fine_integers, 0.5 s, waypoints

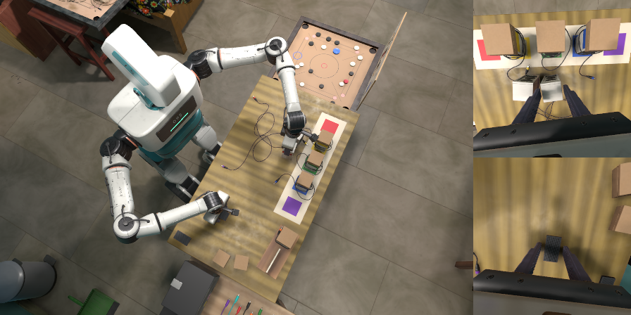R 453 -154 17, 1 0 -100, 20 -98 0, 57. L 511 253 102, 0 0 -100, 31 -95 0, 59. Base. Camera 719 -214 1416, -26 20 -95, 77 64 -7
45252,-15356,1661,31248,3104,83,5653,51127,25346,10193,31020,4940,43,5876,0,0,0

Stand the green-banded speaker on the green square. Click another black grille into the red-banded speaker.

45229,-15360,1698,31249,3102,83,5653,51197,25176,3492,31019,4929,52,5876,-3,5,0
